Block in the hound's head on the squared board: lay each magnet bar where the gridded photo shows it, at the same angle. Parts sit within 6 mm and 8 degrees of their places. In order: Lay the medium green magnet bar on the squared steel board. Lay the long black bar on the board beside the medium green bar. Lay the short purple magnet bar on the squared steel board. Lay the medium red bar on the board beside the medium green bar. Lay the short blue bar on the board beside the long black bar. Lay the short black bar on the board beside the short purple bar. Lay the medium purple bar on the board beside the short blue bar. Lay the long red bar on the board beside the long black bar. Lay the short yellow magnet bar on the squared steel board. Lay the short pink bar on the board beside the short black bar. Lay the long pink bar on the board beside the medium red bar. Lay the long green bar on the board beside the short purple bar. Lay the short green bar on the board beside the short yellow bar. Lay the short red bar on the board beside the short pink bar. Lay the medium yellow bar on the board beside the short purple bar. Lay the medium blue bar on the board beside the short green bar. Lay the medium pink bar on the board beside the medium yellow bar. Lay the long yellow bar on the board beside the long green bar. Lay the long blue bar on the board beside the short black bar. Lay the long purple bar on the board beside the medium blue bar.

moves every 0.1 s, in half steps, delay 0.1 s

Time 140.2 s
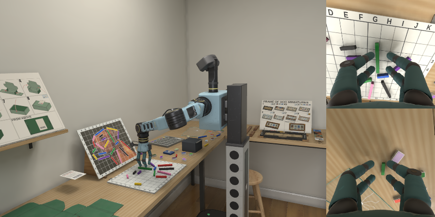C508 R624636835500600500556500417025t519479631i519521631m481520631r481480631e641553765 L466633603500600500540500592025t518521631i519479631m481479631r481521631e511557546

L505472651500558500500
L520482650500562500500
L537490635502564499500
L554496620502566499500e440482592
L572498603502566499500
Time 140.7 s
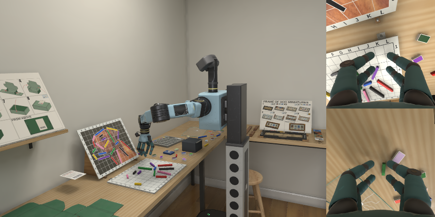C508 R624636835500600500556500417025t519479631i519521631m481520631r481480631e641553765 L467628633500600499573501569025t518521631i519479631m481479631r481521631e492552564

L587500587502564499500
L603500570502564499500
L618502556502564499500
L637506540502564499500
L648512526502562499500
